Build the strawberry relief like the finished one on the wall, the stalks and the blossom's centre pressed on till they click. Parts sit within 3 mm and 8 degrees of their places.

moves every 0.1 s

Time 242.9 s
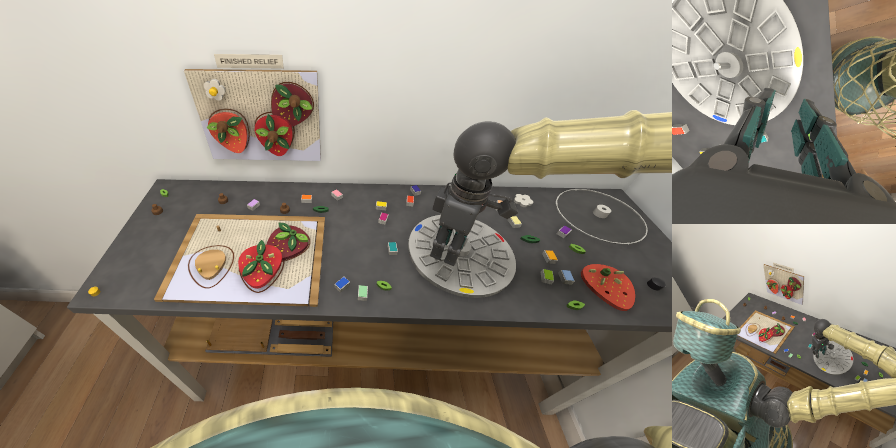C546 R552626352502600500447501415035e657534306 E492546

R444530485500493502500
R453532487500494502500
R464526490500496502500
R478517494500497501500
R489509497
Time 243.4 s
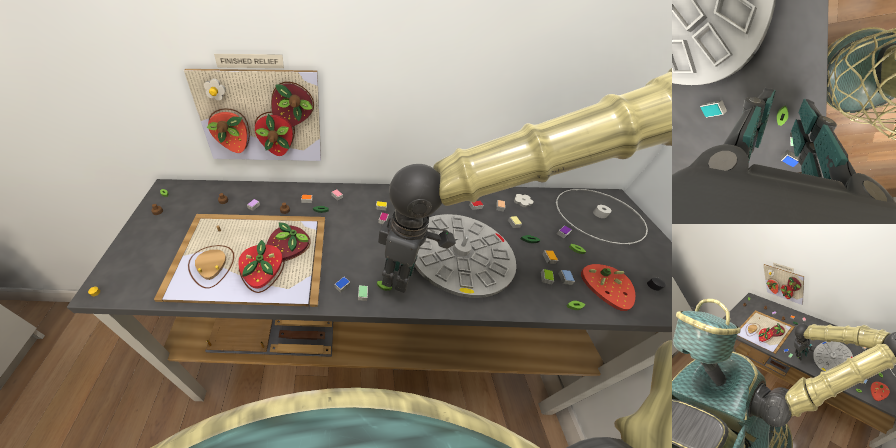C546 R530640346502600500455501411035e634526329 E492546

hold
R499501500
hold
hold
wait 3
R500499501
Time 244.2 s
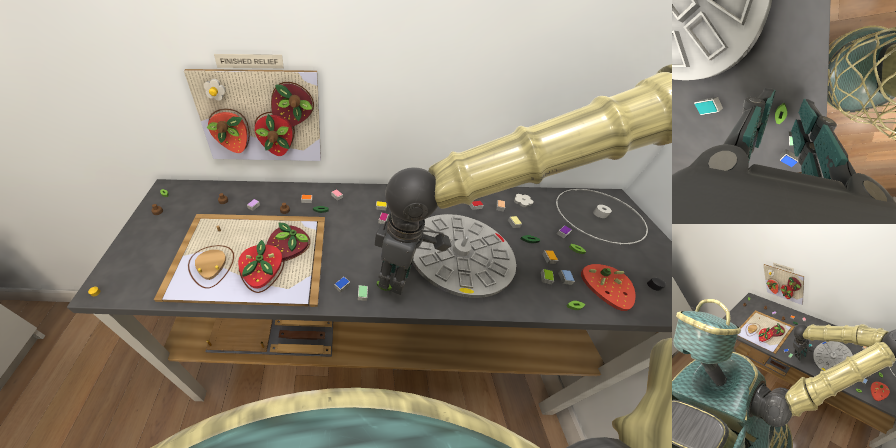C546 R529641346501600500456500410035e633527330 E492546

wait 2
R499499500
hold
R500501500
R500506499
R500511498500500501500e502509503
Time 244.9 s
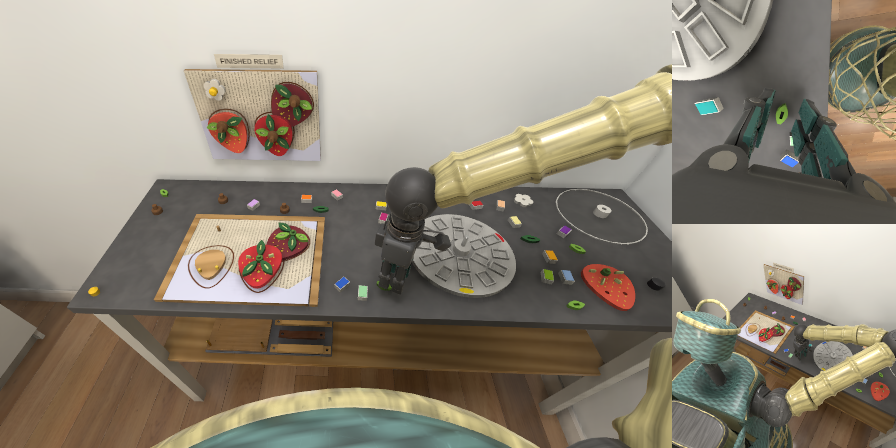C546 R529642346501600500456501410035e633527330 E492546

R500515499e501511505
R500516499e498509507
R500513499
R499509499
R499506500
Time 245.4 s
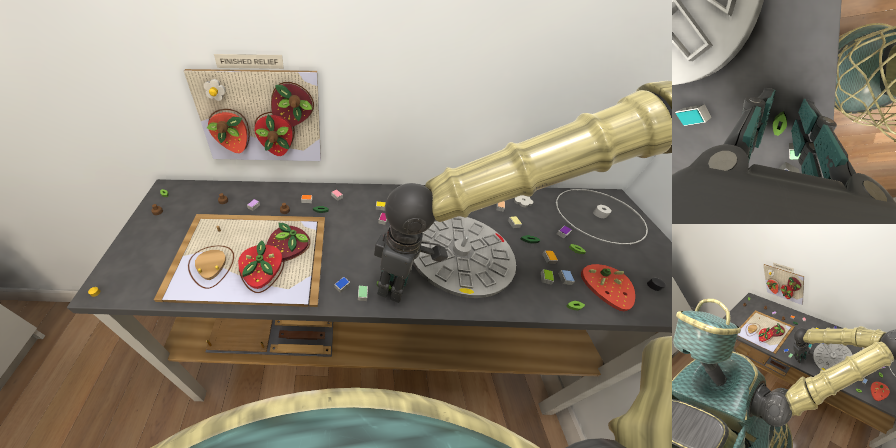C546 R529649345500600500456500410035e632531333 E492546

R500503500
hold
hold
R499500500500501500477
R499500500
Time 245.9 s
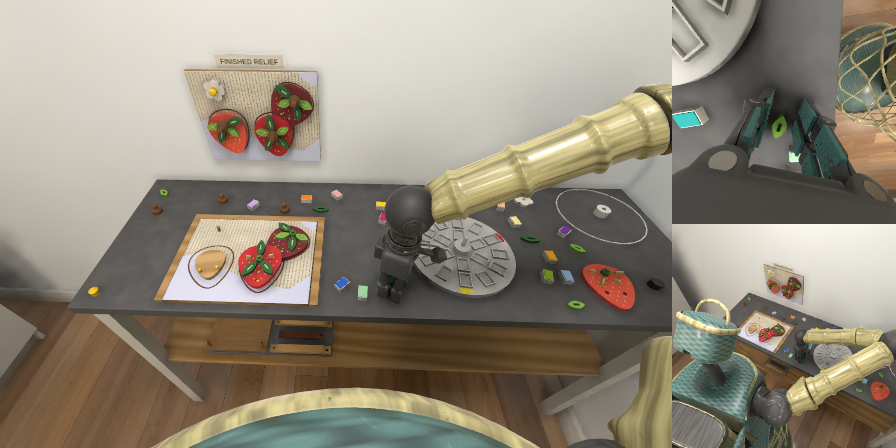C546 R529650345500600500455500411034e632532334 E492546

R500500500500500500500
hold
hold
R499499500500500500493
hold
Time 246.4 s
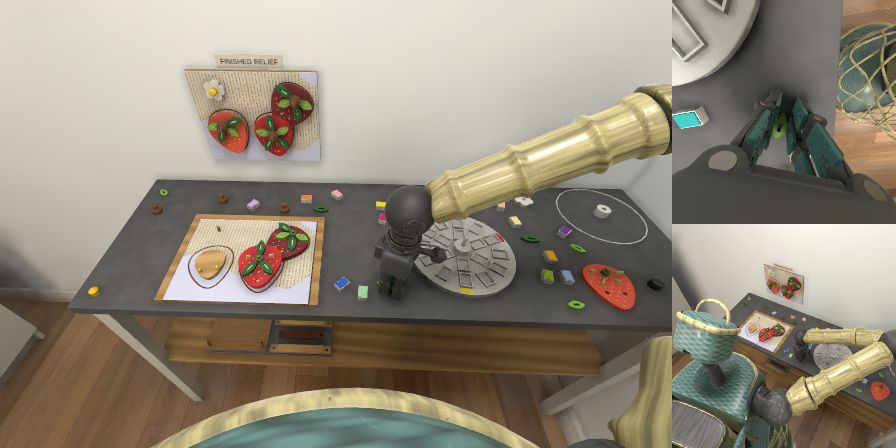C546 R529650345500600500455500411018e632532333 E492546

hold
hold
R500495500
R500488500
R500479499
R498472499500499500500
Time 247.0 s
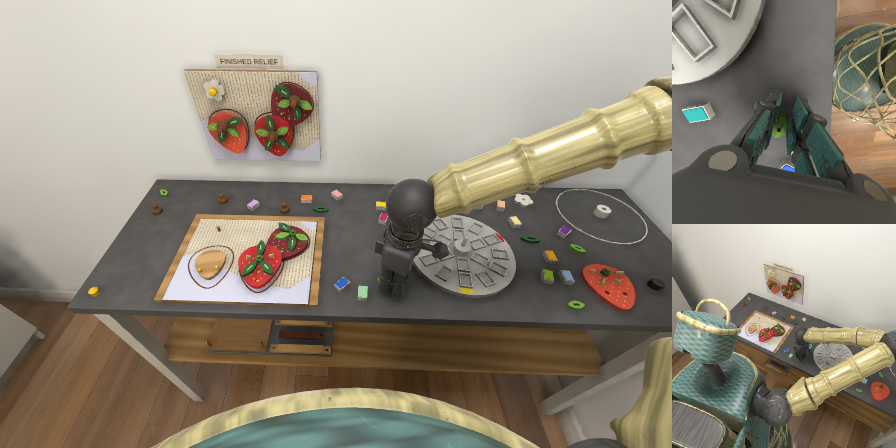C546 R529645345500600500455500411018e634529331 E492546

R492471501500497500500
R482474503500494499500
R466482507500488499500e469486519
R451490510499482500500
R441497512499478500500
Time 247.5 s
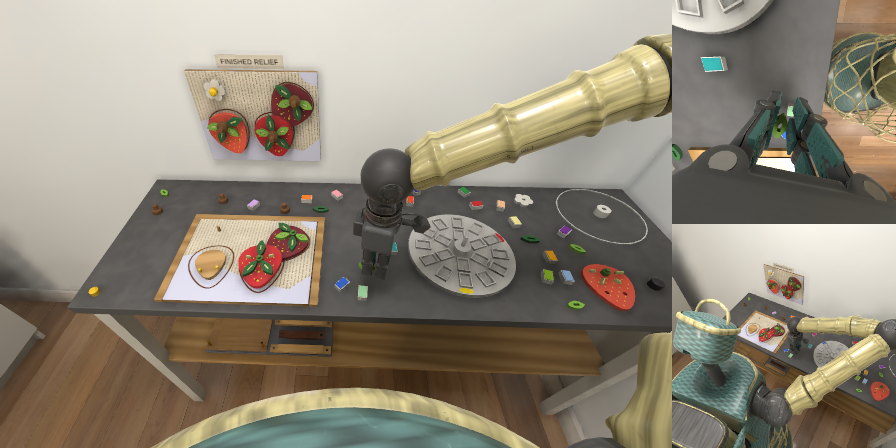C546 R515633348500600500472500404018e621521337 E492546

R436500513500477500500
R434500513500476501500
R434500513500476501500
R437502513501477501500e444510526
R441504512501478501500e449515523
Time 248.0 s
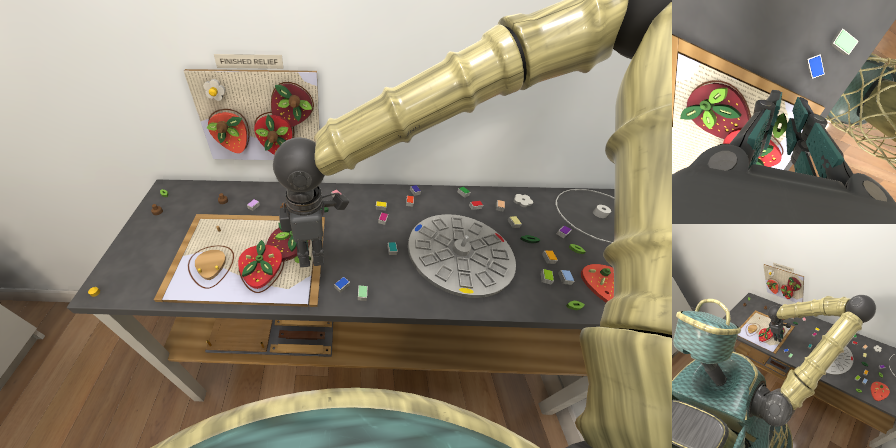C546 R480633355501600500516500401018e587521354 E492546

R452507510500482501500e458513517
R464509508500487501500
R478508505500492501500
R490505502500496501500
R497502501
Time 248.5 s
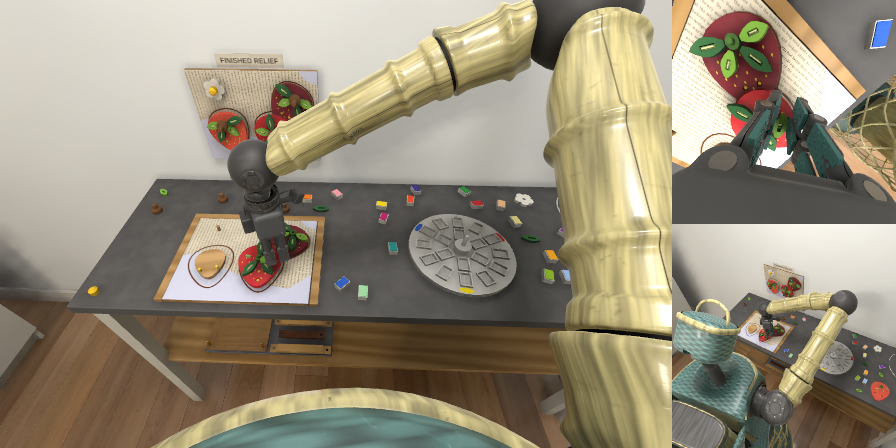C546 R463636358500600499537499407018e571526360 E492546

hold
hold
hold
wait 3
R500500506
R501501513
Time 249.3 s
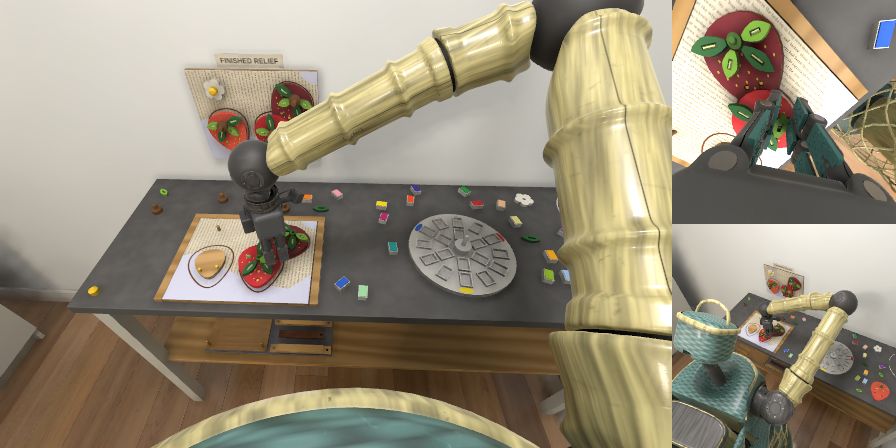C546 R463637360500600500537500407018e571526361 E492546

R502501516
R501502514
R500504508501500500500
R500507503
R500507500
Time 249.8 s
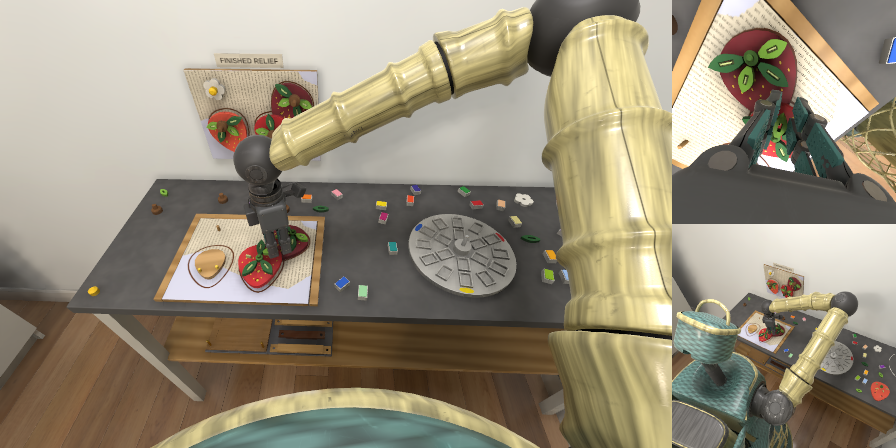C546 R464639365500600500537500407018e572528361 E492546

R500505499
R500503500
R500504500
R500505500
R500504500
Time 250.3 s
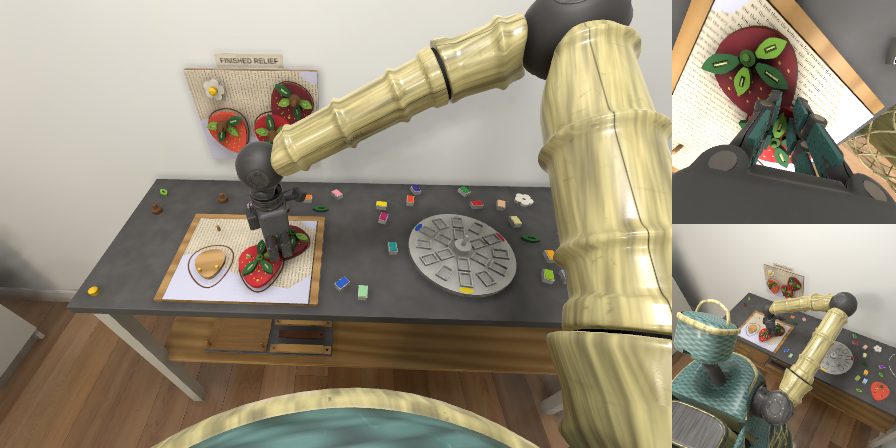C546 R464641365500600500537500407018e571529362 E492546

hold
hold
R499500500
R499500500500500500510
R500500500500500500505
hold
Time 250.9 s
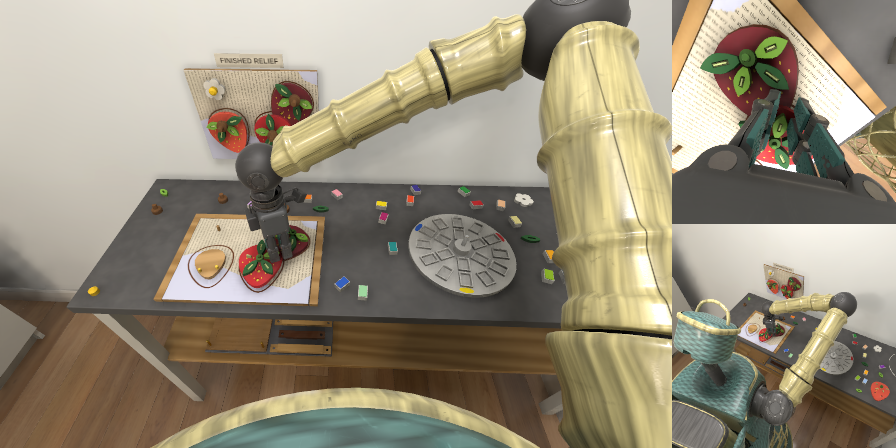C546 R464642365500600500537500407023e571530362 E492546

hold
hold
R499495500
R499489499
R500481499
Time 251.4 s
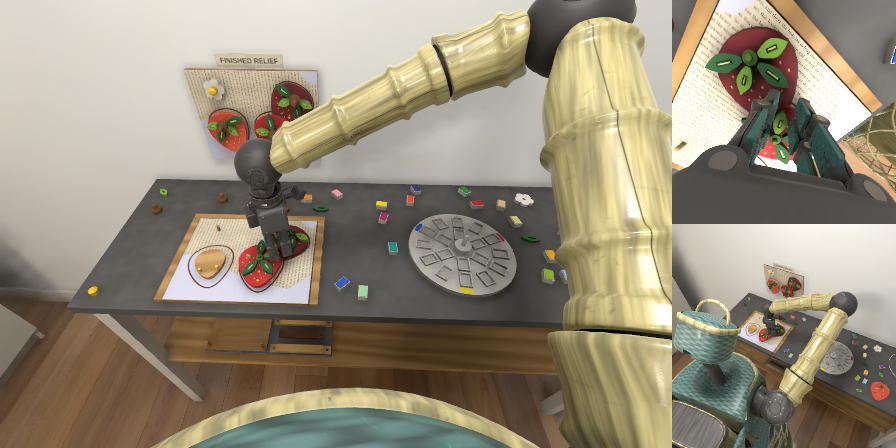C546 R463638365500600500537500407023e572529361 E492546

R502478499500501500512
R508483499500505500500
R517490497500510500500
R534496494500520500500
R550499491500529500500
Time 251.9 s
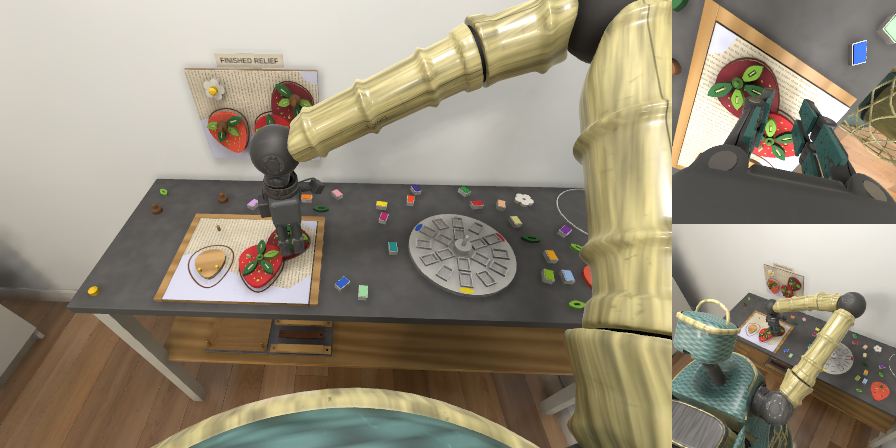C546 R475632363500600501515501401035e581523357 E492546

R560499489500535500500
R564500488500539500500
R565500488500540500500
R566500488500540500500
R567500488499539500500e562501463
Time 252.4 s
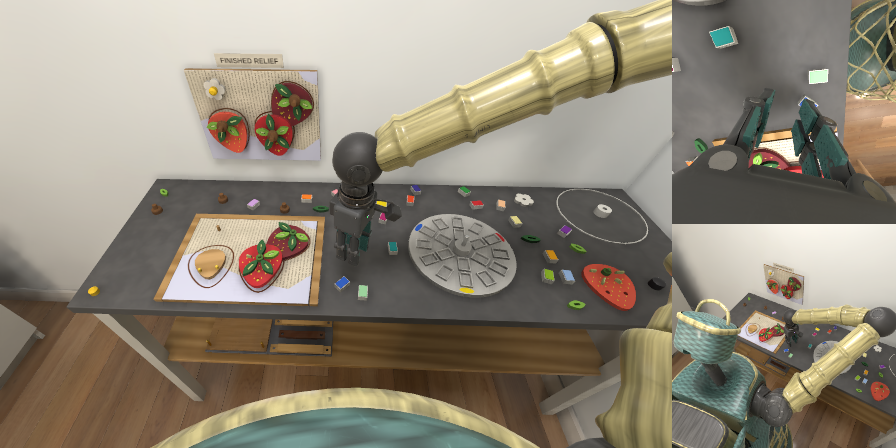C546 R510632357499600501445500417035e611517341 E492546

R567500488499539499500e563506459
R567500488500540499500e562509454
R565500489500540499500e559514451
R563499489500538499500
R562500489500536499500
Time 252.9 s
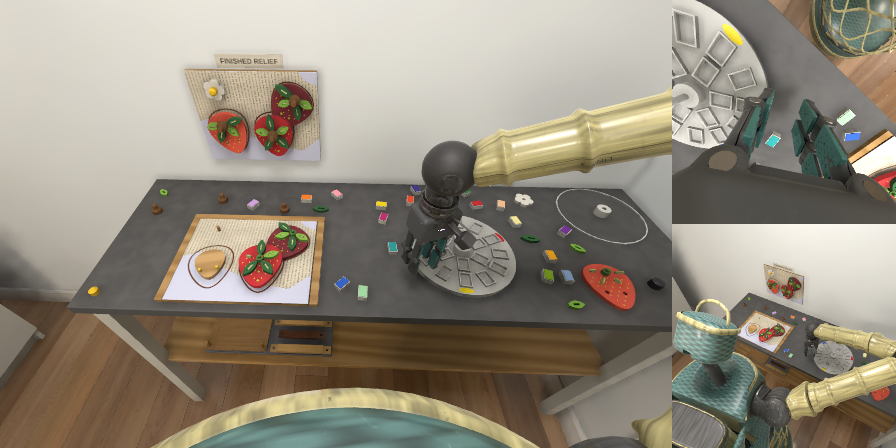C546 R545632351499600501403499475035e646525315 E492546

R557500490500534499500
R552500491499531499500
R548499493499529498500e540544451
R541500493500525498500e532545457
R535500494500520498500e525544463
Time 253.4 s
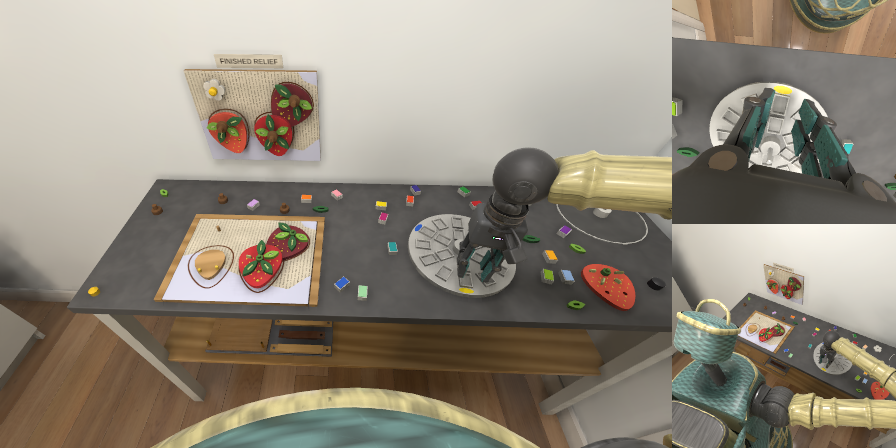C546 R571632346499600501404499528035e670548286 E492546

R532500495500518498500e520547466
R531500495500519499500e517559466
R530500495500518499500e514567468
R530500496500517499500e508565472
R529500496499517499500e505556471
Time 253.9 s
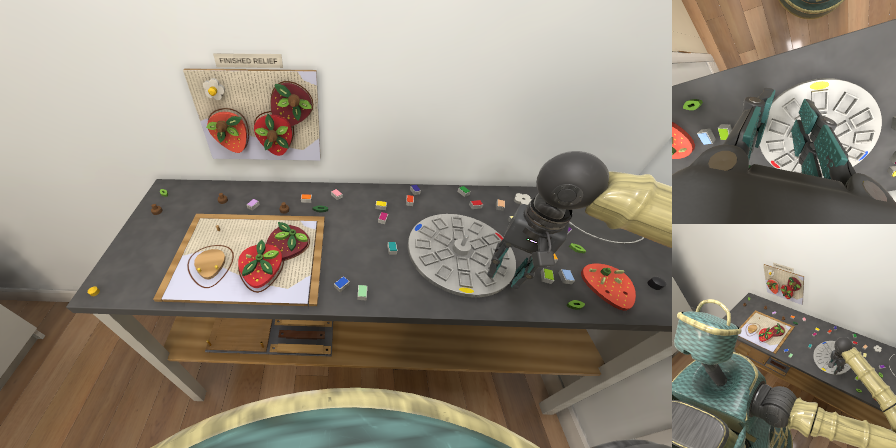C546 R587632343499600501419498558035e679581267 E492546

R530500495499518499500e500544474
R534499494500520498500e499539471
R543500493500524498500e497543464
R549500491499529499500
R554504490499532499500
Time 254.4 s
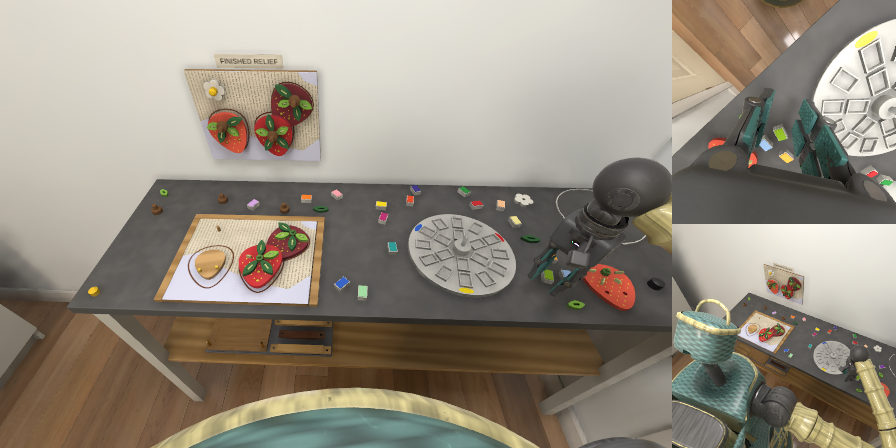C546 R609632339499600501453499588035e677608248 E492546

R558508491500534499500
R553513491500531499500e491526461
R542516492499525499500e497503467
R528513495499516498500e502490476
R515507498500508498500e502488489
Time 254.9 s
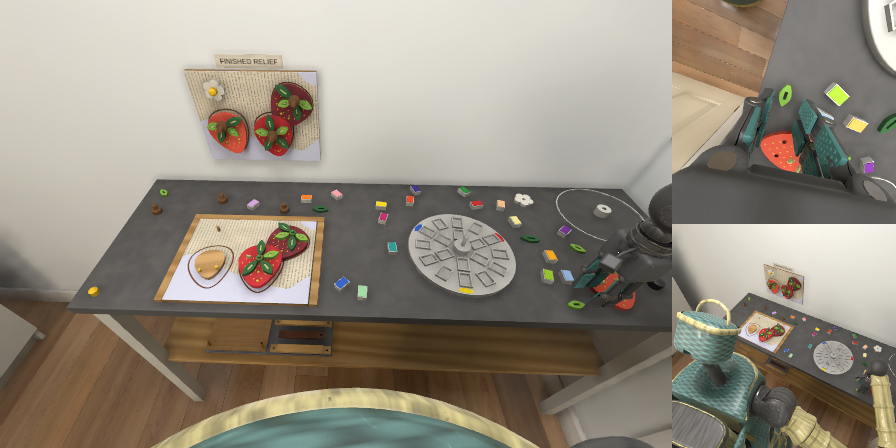C546 R631640335499600500496500600035e674619229 E492546

R506502500500503498500e502493496
R502500500500501499500e501496499
hold
hold
hold
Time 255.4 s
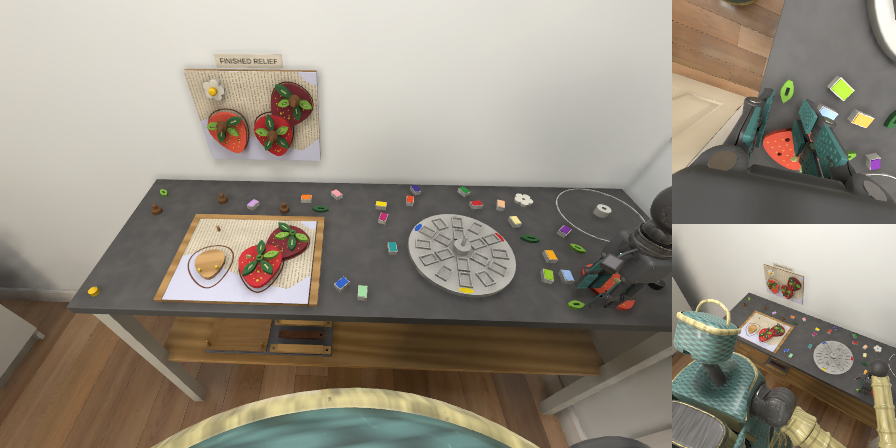C546 R632640335500600501498499600035e674617228 E492546

R500505500e502492497
R501512499e503485494
R501517499500501500500e504482492
R501517500500501500500e504483493
R501514500e502489496
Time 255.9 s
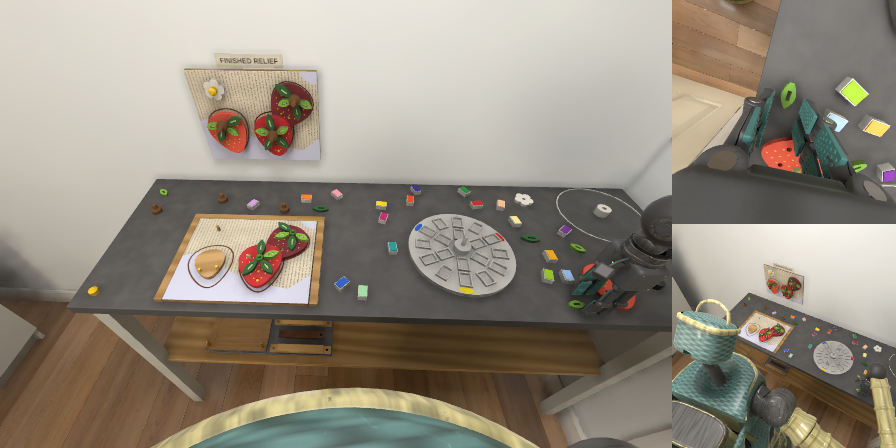C546 R633647335500600500498500600035e676610225 E492546

R500510500
R500506499
R500503499
R499501500
hold
hold
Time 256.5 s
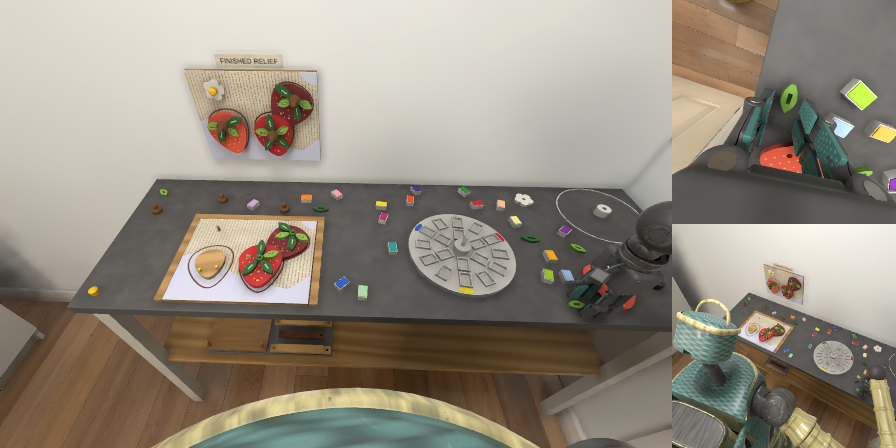C546 R633650335500600500498500600035e676609224 E492546

R500500500500500500477
hold
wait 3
R499500500500500500493
hold
hold
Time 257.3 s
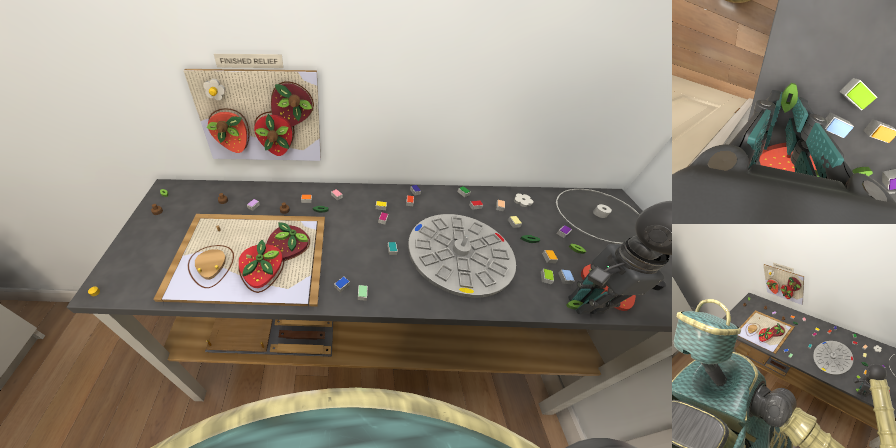C546 R633650335500600500498500600018e676609224 E492546

R500494499
R500488499
R499479500
R497471501
R491468501500496499500
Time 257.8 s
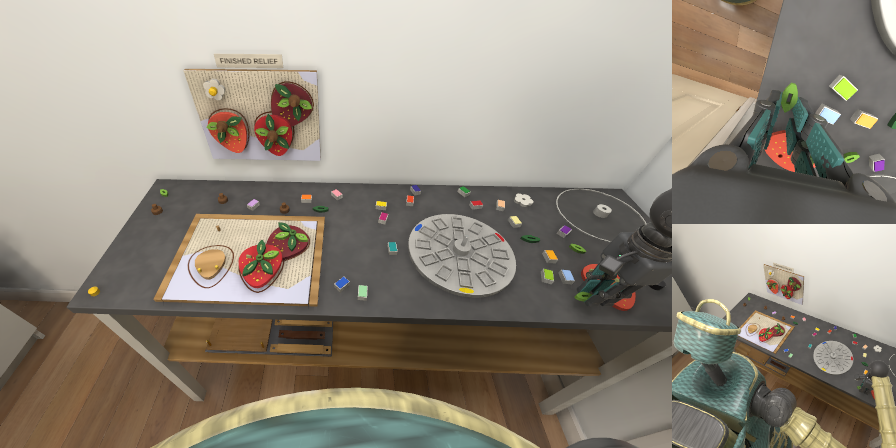C546 R632641335500600501498499600018e676608226 E492546

R482471502500491499500
R465479505499483500500
R449487507499476500500
R438494509500471500500
R434498509500468501500
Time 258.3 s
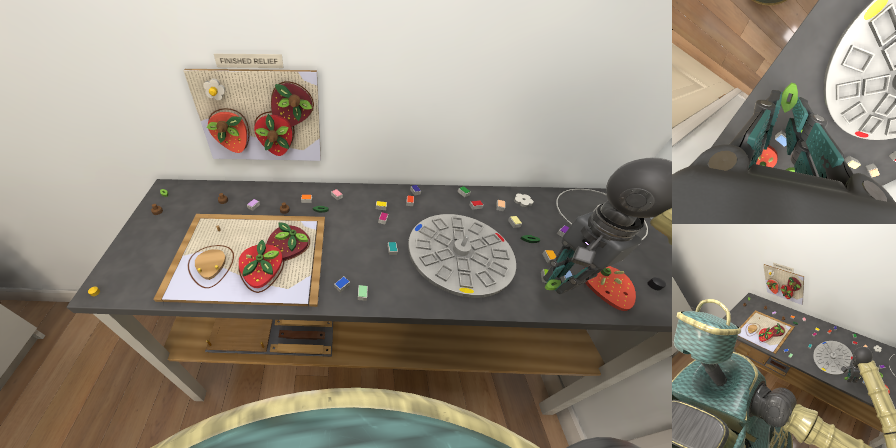C546 R608631339501600500458500591018e680597242 E492546

R433500509500468501500
R434500509500469501500
R437500508500470501500
R441500507499472502500
R443500508500472502500
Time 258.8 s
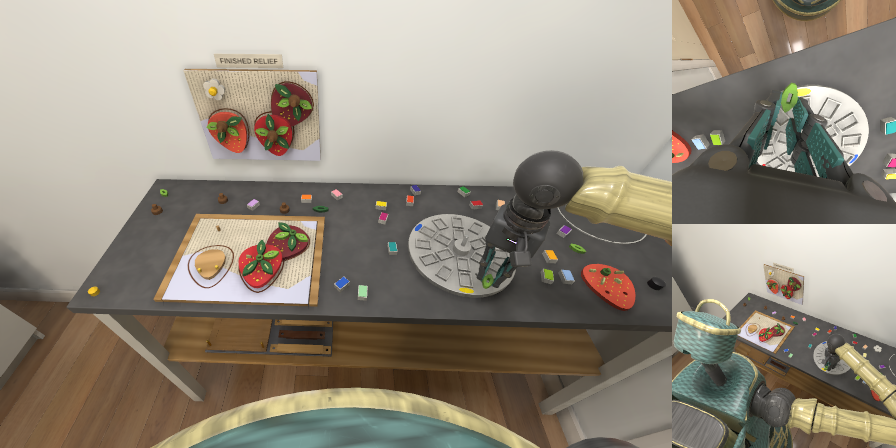C546 R574632343501600500416501554018e677571276 E492546

R442500508500472501500
R442499508500473501500
R441499508500472501500e461463564
R440500508500472501500
R439501509500471501500
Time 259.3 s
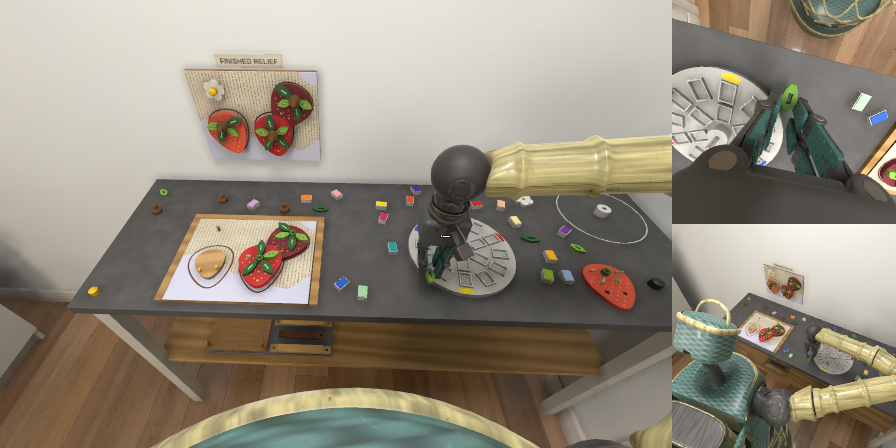C546 R546632347501600500401501510018e657548312 E492546

R438500509500470501500
R436500509500469501500e443481555
R433500509500468501500e439486553
R431500510500468501500e436489550
R431500510500468501500e435492544
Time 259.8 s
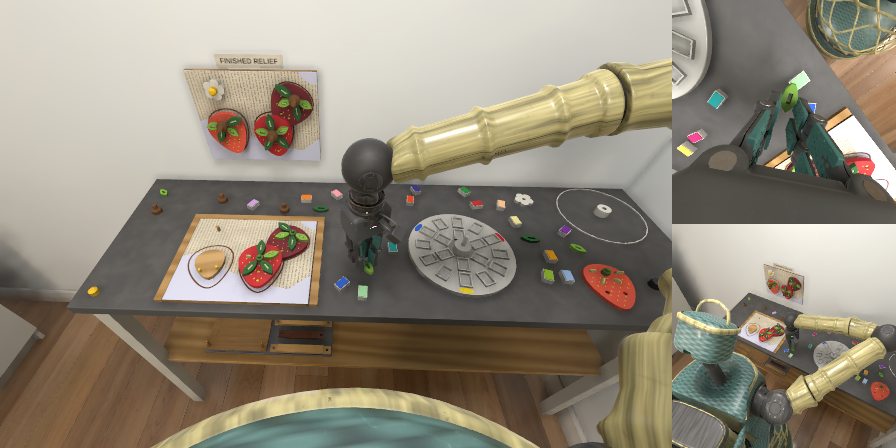C546 R507632352501600500414501448018e624537342 E492546

R431500509500467501500e434496539
R431500509500467501500e434501535
R432501510500468501500
R435504510500469501500
R444506508500473501500
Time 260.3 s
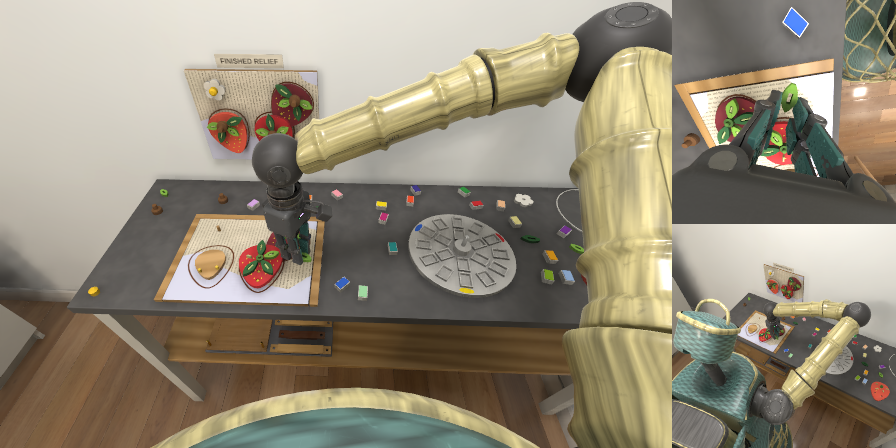C546 R472633357501600500458500409018e588537360 E492546

R457510506500479501500
R471509505500486501500
R484507503500493501500
R494503501500497501500
hold
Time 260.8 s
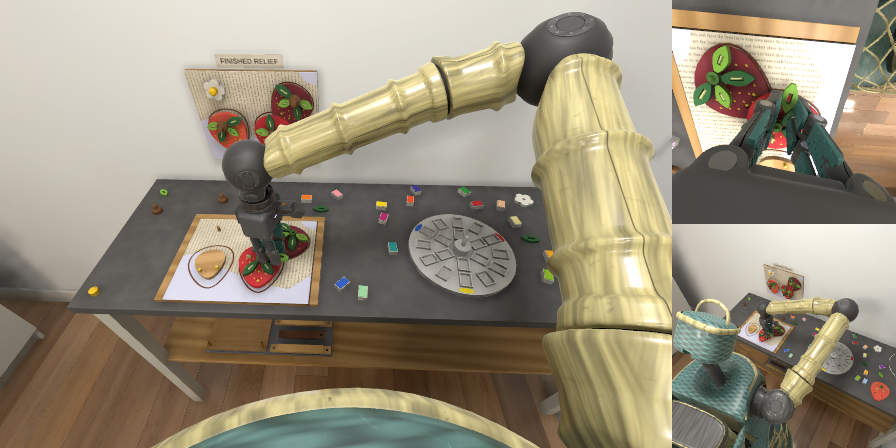C546 R461636358500600500475500403018e575540365 E492546

hold
R499500501
hold
hold
hold
R495500501
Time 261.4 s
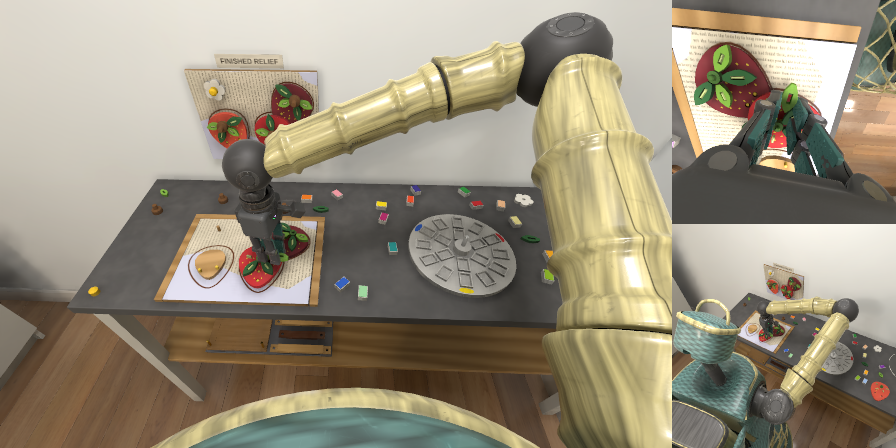C546 R461636359500600500475500403018e575540365 E492546

R489500502
R480501505e481504504
R473501507e475506505
R467501508e470505505
R466500509e468504504
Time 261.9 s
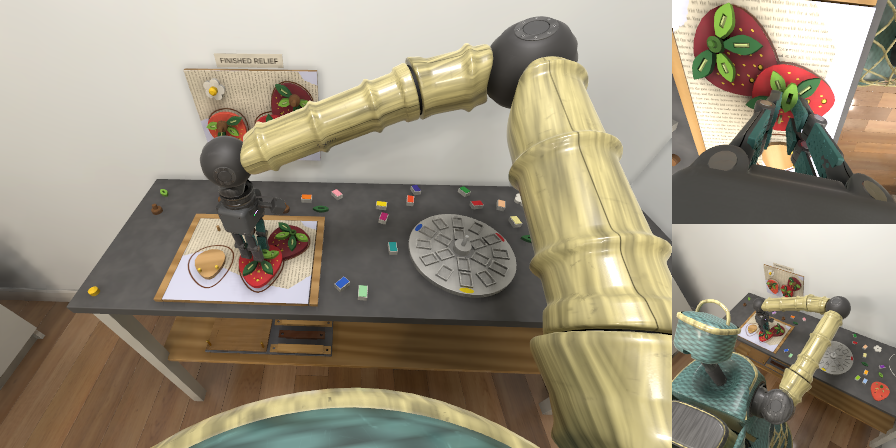C546 R449636362501600499475499403018e563542367 E492546

R473500507e475503503
R482501505501501501500e485504502
R492505502e492504501
R498509500
R500508500
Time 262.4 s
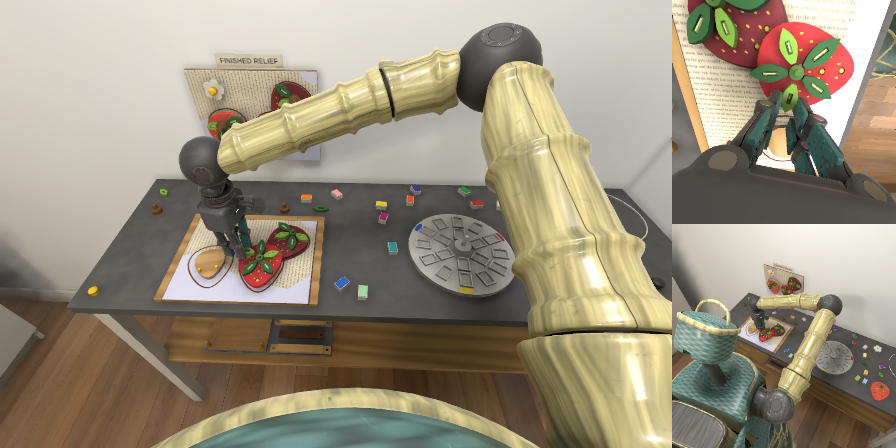C546 R440639364500600500474500403018e555544368 E492546

R500506500
R500504499
R500504499
R500504500
R500504500
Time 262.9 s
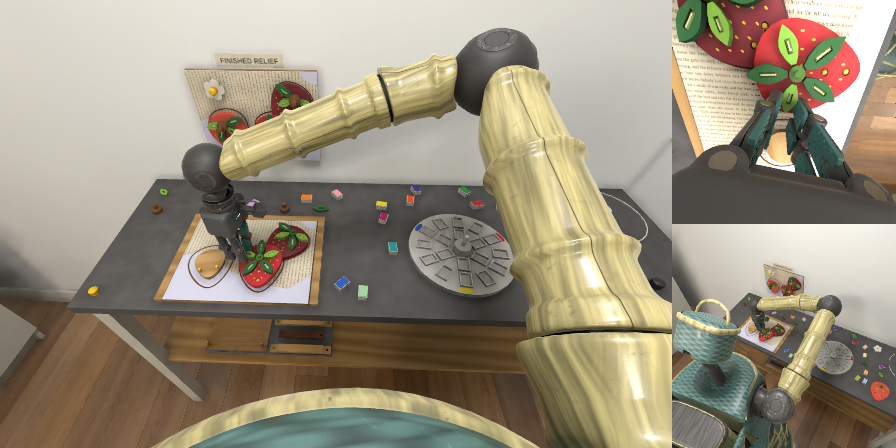C546 R441641364500600500474500403018e555545369 E492546

hold
hold
R500500500
hold
R500500500500500500510
R500500500500500500505
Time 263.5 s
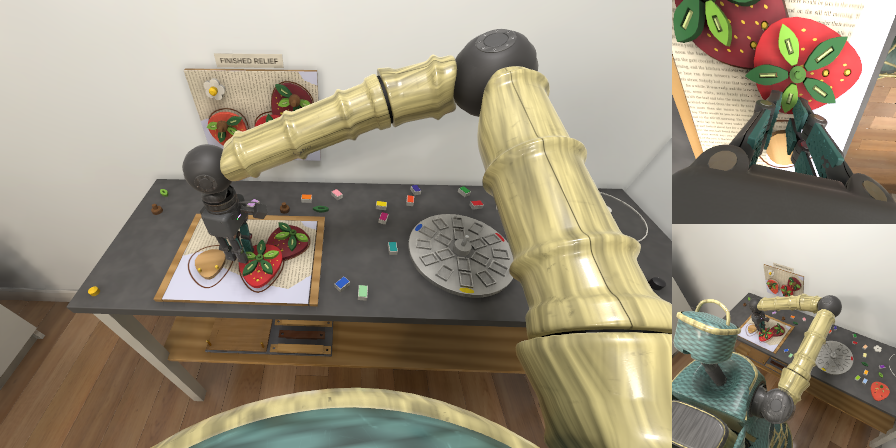C546 R441642364500600500474500403019e555546369 E492546

hold
hold
hold
R500495500
R500489500
R500479499
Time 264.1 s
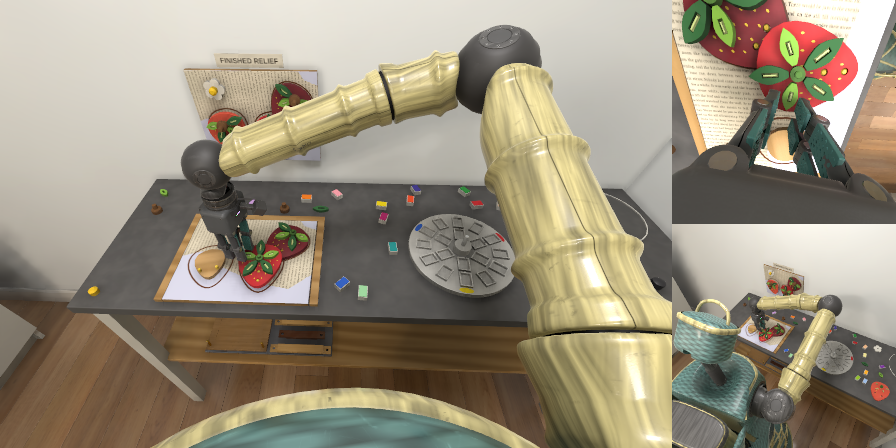C546 R441640364500600500474500403023e555544368 E492546

R501473499500499500540
R508474499500498500540
R518480499500495499540
R536489499500491499540
R552496497500487500540e554502494
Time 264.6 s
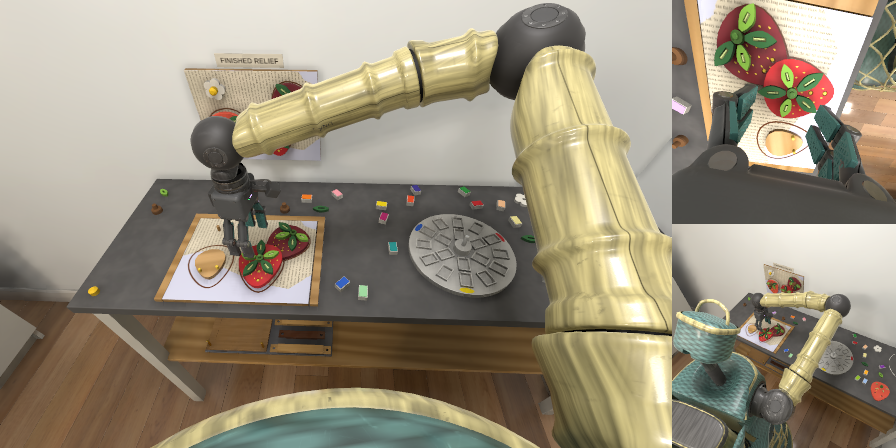C546 R452628363500600501485501401080e565538366 E492546

R564499496500484500537
R569500496499482500500
R569500496499481499500
R570500496499482499500e570508476
R570500496499482499500e572510471
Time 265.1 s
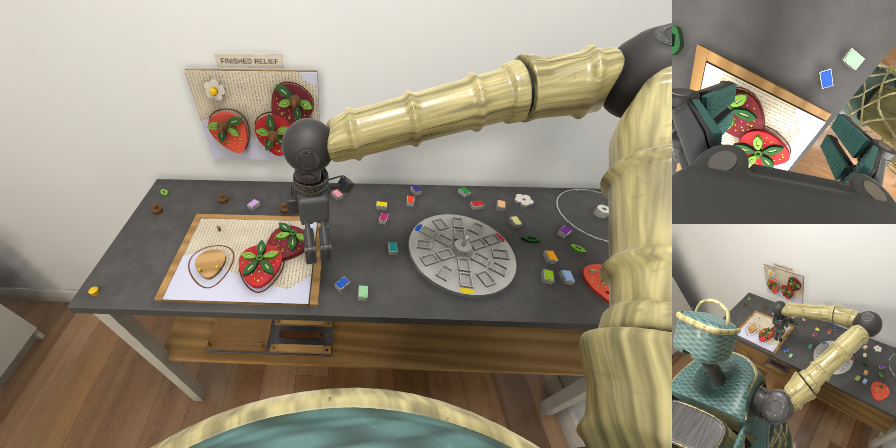C546 R486628361499600500515501401112e603541356 E492546

R570500496500482499500e569511466
R570500496500482499500e566512461
R570500496499482499500e565514456
R570500496499482499500e563517451
R570500496500482499500e560518446
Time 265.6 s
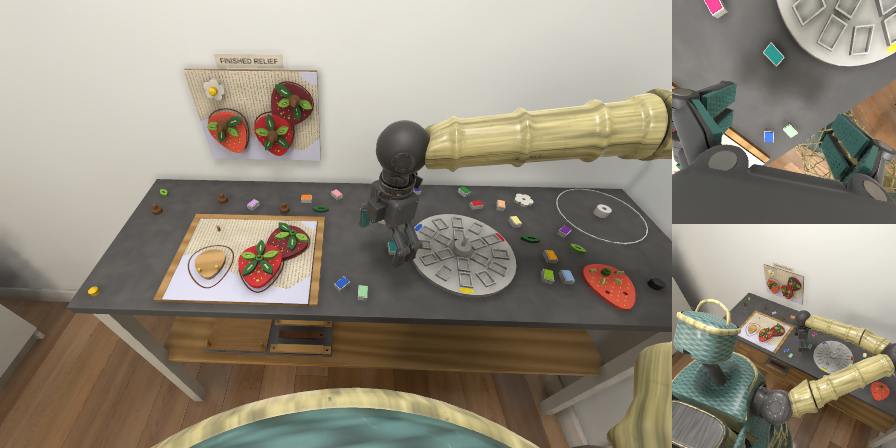C546 R527628359499600500551501414112e640548333 E492546

R570500496500482498500e557522443
R570500495500482498500
R570501496499482499500
R570500496499482499500
R570500496500482498500
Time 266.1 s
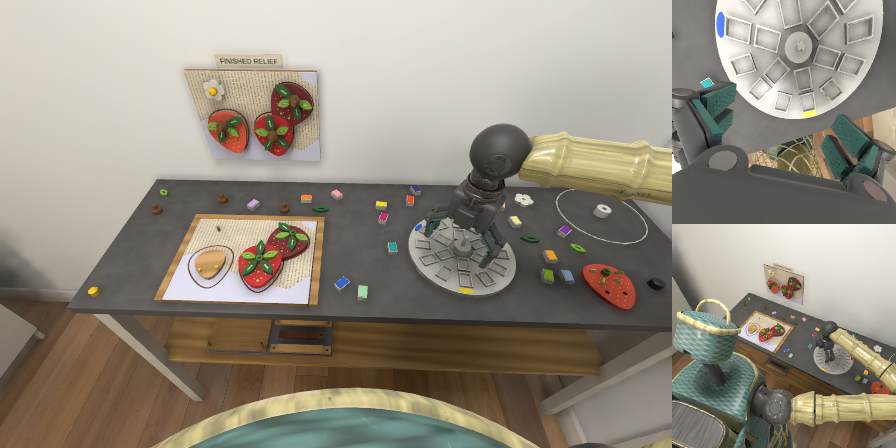C546 R565628357499600500577501436112e667562298 E492546

R570500496500482498500
R571500497499482499500
R571500496499482499500
R571500496500482499500
R570500496500482498500
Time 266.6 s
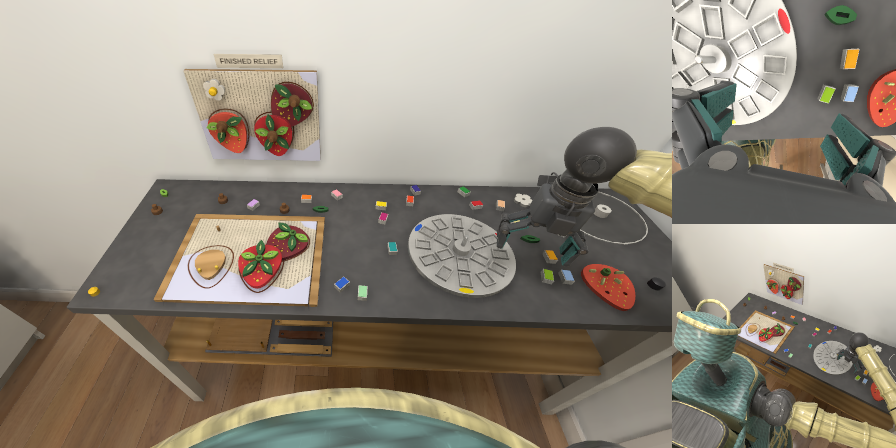C546 R604628354499600500594501466112e679580264 E492546

R570499497500483498500
R569500497499483499500e502521460
R567503496499483499500e501516463
R564507497500484498500e500512468
R556516498500486498500e499511475
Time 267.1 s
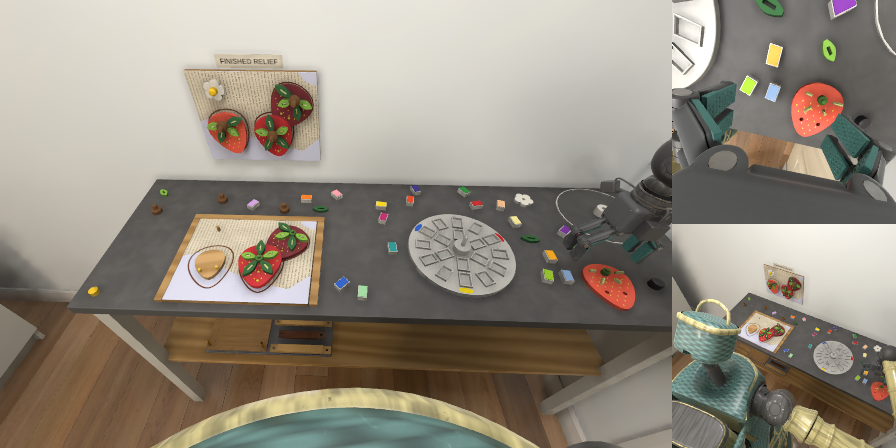C546 R640631352499600500600501497112e680591242 E492546

R546525498500488499500
R534527499500491499500
R524524499500494499500
R513515500
R505508499500499499500
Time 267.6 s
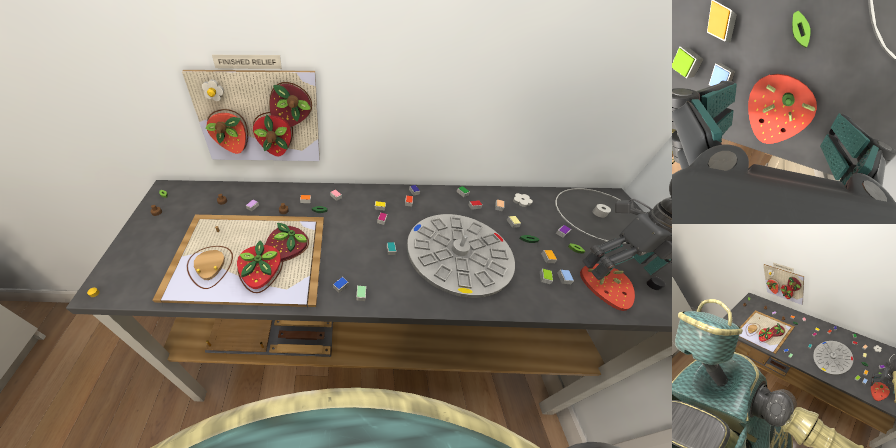C546 R653643351499600500600501510112e678594234 E492546

hold
hold
hold
hold
R497499500
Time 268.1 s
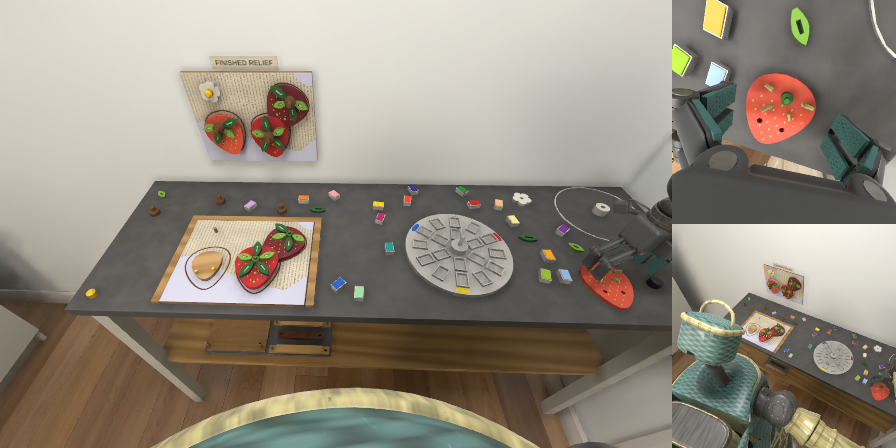C546 R651643351500600500599500510112e676594234 E492546

hold
hold
hold
hold
hold
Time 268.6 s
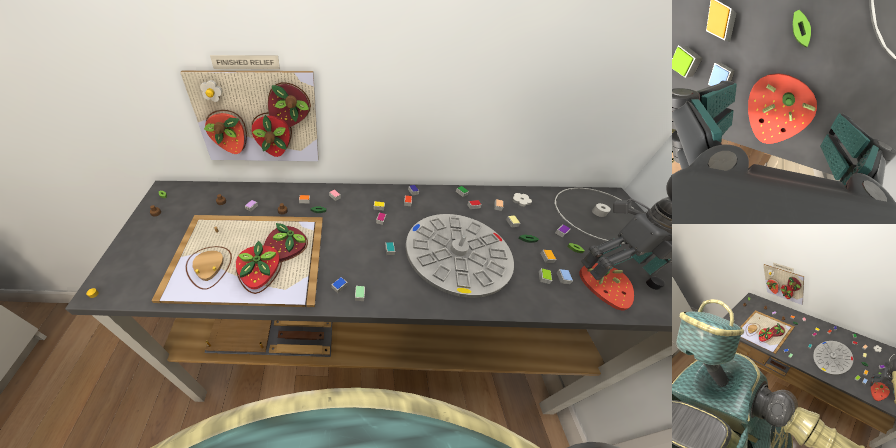C546 R651643351500600500599500510112e678594234 E492546

hold
R501502500
hold
hold
hold
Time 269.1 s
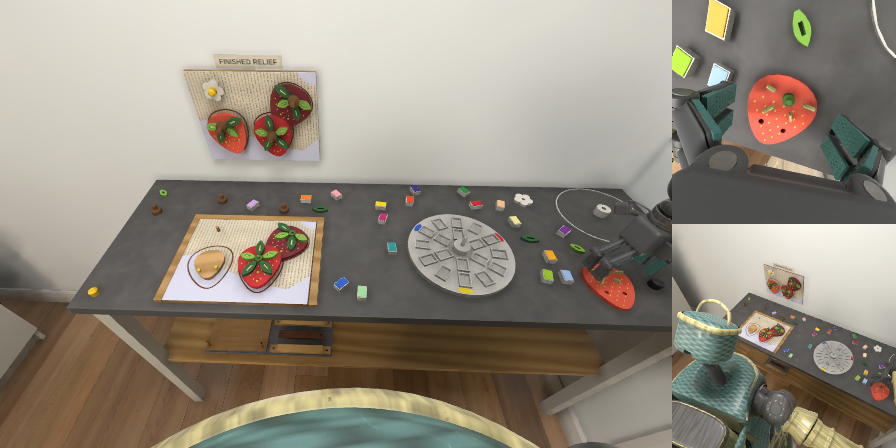C546 R653643352500600500599500510112e679594234 E492546

R500502500500503500500
R500504499500506500500
R500508499500509500500
R500512499501511500500
R500515499501510500500
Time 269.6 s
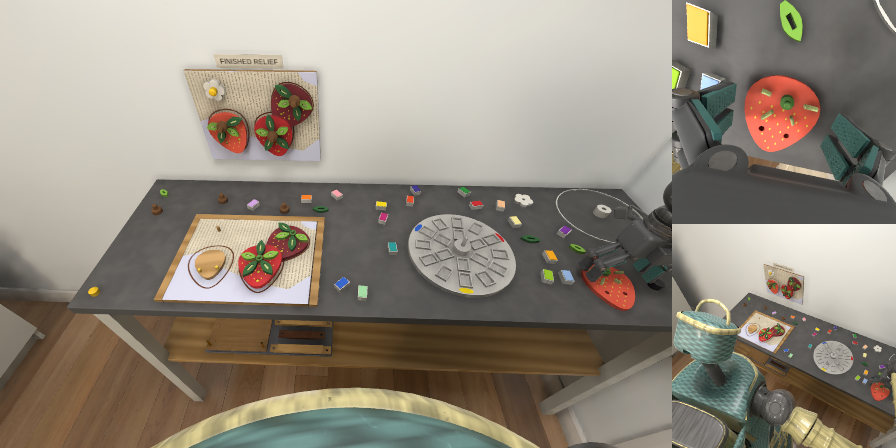C546 R654648351500600500600500495112e680595234 E492546

R499516499500506500500
R499513500500503500500
R499509500
R499505499
hold
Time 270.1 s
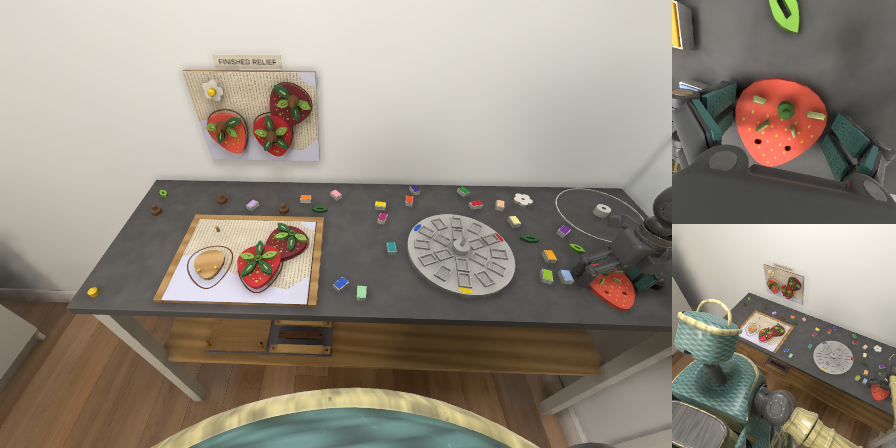C546 R653654351500600500600500491112e679595233 E492546

R498499500
hold
hold
hold
hold
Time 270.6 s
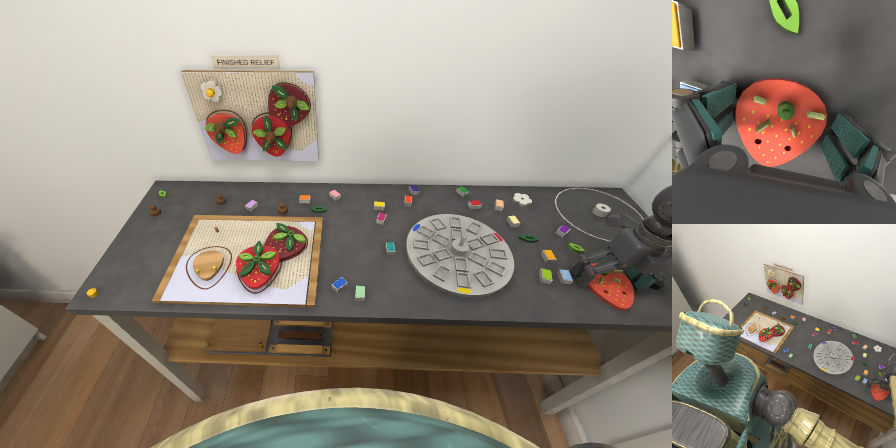C546 R652654351500600500600500491112e677595233 E492546

R498500500500500499480
hold
R499500500500500500500
hold
hold
